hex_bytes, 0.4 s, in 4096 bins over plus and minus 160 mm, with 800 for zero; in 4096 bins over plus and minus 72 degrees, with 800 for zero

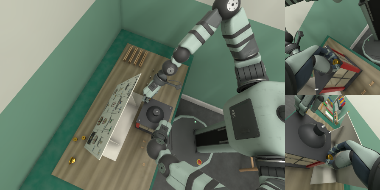R 92 688 266, -4 100 -5, -76 -7 -65, 15, tips 13 25 104, 20 51 105, 5 54 105, -8 35 48. L 157 687 105, 3 100 7, -49 7 -87, 15, tips 13 -25 104, 20 -53 105, 5 -52 105, -8 -34 49. Base. Camera 880, 8 92 38, 100 -8 0

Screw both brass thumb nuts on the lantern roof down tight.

7FB7FA8037F67AFC5EFF38008008008008008008008008007FF8107F08017FF80280984CC54FE88008008008008008008008008008007F47F5801801801
